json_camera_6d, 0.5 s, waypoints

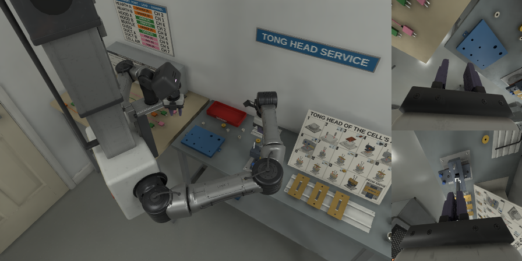R 296 -3 1255, 8 67 74, 62 -61 49, 6. L -101 -96 1462, 9 67 74, 99 1 -13, 34. Base. Camera 1215, -8 -67 -74
{"right": {"position": [0.296, -0.003, 1.255], "rotation": [-0.781, -0.418, 0.464, 0.619, -0.615, 0.489], "gripper": 0.006}, "left": {"position": [-0.101, -0.096, 1.462], "rotation": [0.089, -0.746, 0.660, 0.992, 0.007, -0.125], "gripper": 0.034}, "base": [0.000, 0.000, 0.000]}

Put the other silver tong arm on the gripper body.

{"right": {"position": [0.299, 0.008, 1.266], "rotation": [-0.817, -0.379, 0.434, 0.570, -0.639, 0.516], "gripper": 0.000}, "left": {"position": [-0.101, -0.096, 1.462], "rotation": [0.089, -0.746, 0.660, 0.992, 0.007, -0.125], "gripper": 0.035}, "base": [0.000, 0.000, 0.001]}
